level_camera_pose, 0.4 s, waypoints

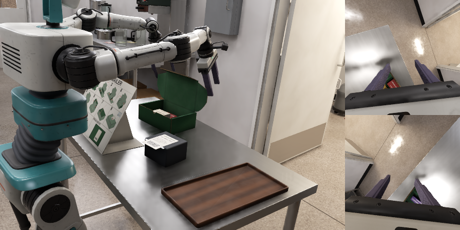R 210 367 1401, 32 91 28, -37 39 -84, 83. L -15 367 1651, 30 91 27, 88 -37 29, 83. Base. Camera 573, 2 34 94, 100 -7 0
R552592600532591528463539416083 L496592663530591527588463529083 B500500500

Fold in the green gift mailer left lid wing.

R547593598526594523461532414083 L494593657524595522590470531083
